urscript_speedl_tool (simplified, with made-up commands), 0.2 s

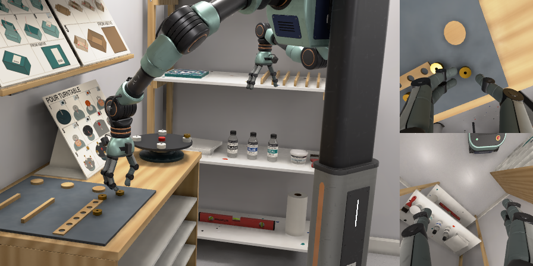R 287 368 2326, 0 100 0, -82 0 -57, 126, tips 0 -75 146, 12 74 147, -12 74 147. L -219 549 1515, -1 100 0, 69 0 72, 33, tips 0 26 145, 12 -25 147, -12 -25 146. Base. Camera 595, 1 25 97, 100 -3 0

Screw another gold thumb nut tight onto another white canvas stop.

right: speedl(in_tool([0.000, 0.000, 0.000, 0.00, 0.00, 0.00]), a=5)
right: rq_move(0)
right: set_thumb([0.000, 0.000, 0.000])
right: set_index([0.000, 0.000, 0.000])
right: set_middle([0.000, 0.000, 0.000])
left: speedl(in_tool([0.003, -0.001, 0.016, 0.00, 0.00, 0.00]), a=5)
left: rq_move(188)
left: set_thumb([0.000, 0.000, 0.000])
left: set_index([0.000, 0.000, 0.000])
left: set_middle([0.000, 0.000, 0.000])
set_base([0.000, 0.000, 0.00])
